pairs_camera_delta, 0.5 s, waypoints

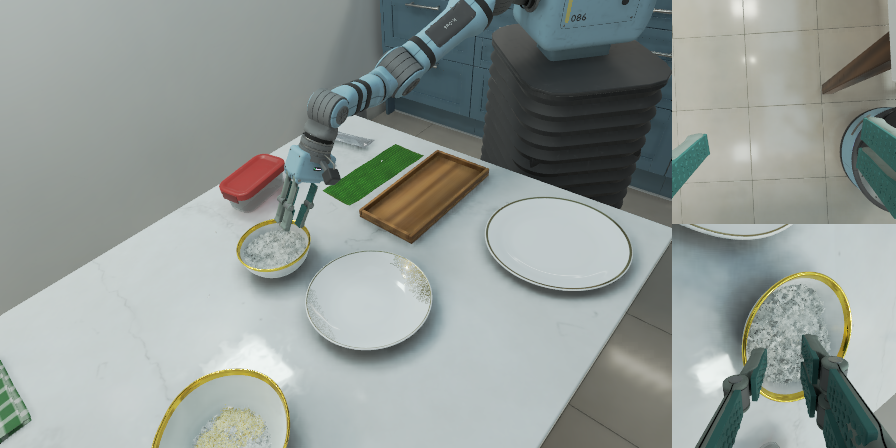R -88 -12 937, -32 87 38, -77 0 -64, 30. L 820 -26 786, -9 88 47, -67 -41 62, 120. Camera 1445, -12 -75 -65

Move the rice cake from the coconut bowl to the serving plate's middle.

R: position x=+25 y=-3 z=+18 rotation rx=+5.3 ry=+4.3 rz=-6.0 | L: position x=+0 y=+0 z=+0
